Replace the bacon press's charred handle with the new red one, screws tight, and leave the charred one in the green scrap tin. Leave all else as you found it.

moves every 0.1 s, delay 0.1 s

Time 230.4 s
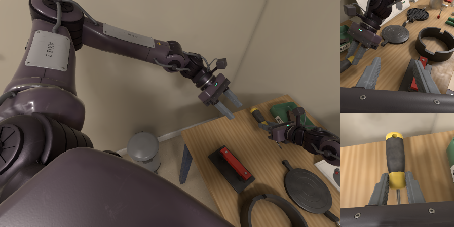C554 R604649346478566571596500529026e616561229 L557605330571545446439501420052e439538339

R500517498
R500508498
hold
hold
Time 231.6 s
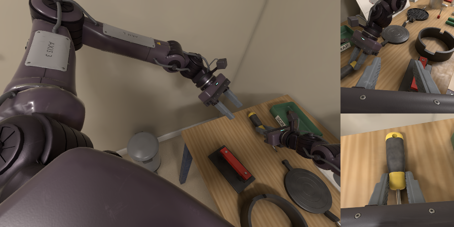C554 R604656345479566572596500528026e614566232 L557605330571545446439501420052e439538339

R500499499500500500524
hold
hold
hold
hold
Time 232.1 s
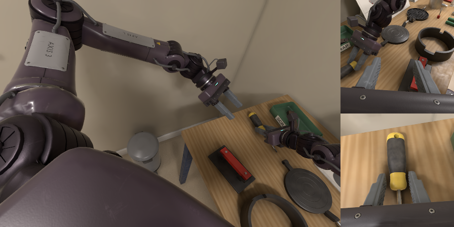C554 R604656345479566572596500528050e614566232 L557605330571545446439501420052e439538339

hold
R500497499
R500488498
R500477496
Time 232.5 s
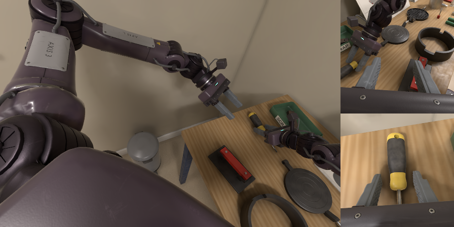C554 R604655345479566572596500528050e614566232 L557605330571545446439501420052e439538339

R501465493
R503457489
R503454486
R504457484
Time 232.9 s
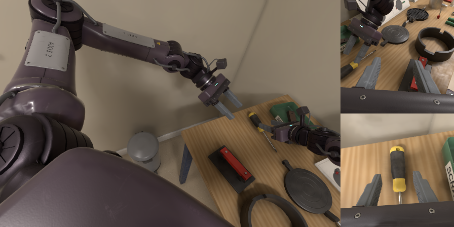C554 R605639342479566572596500528050e619555223 L557605329571545446439501420052e439538339

R503466487
R502476491
R500487495
hold
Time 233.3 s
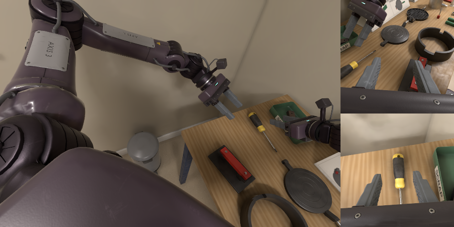C554 R607627338479566572596500528050e621550217 L557605330571545446439501420052e439538340

hold
hold
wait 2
R500500499
hold
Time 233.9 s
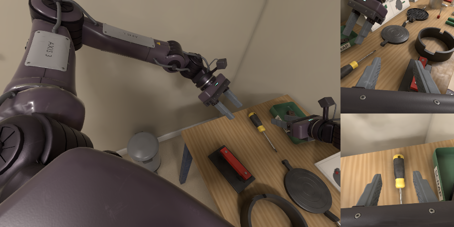C554 R607626337479566572596500528050e621549217 L557605330571545446439501420052e439538339

hold
hold
hold
hold
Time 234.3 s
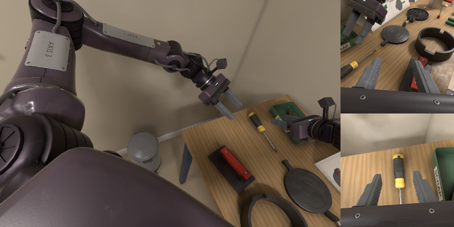C554 R607626337479566572596500528050e621549217 L557605330571545446439501420052e439538339

hold
hold
hold
hold
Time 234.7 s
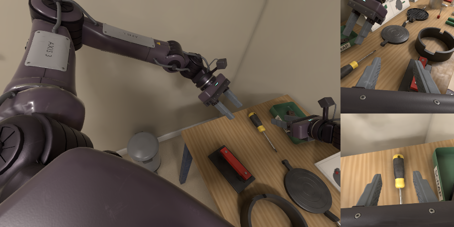C554 R607626337479566572596500528050e621549217 L557605330571545446439501420052e439538339

done
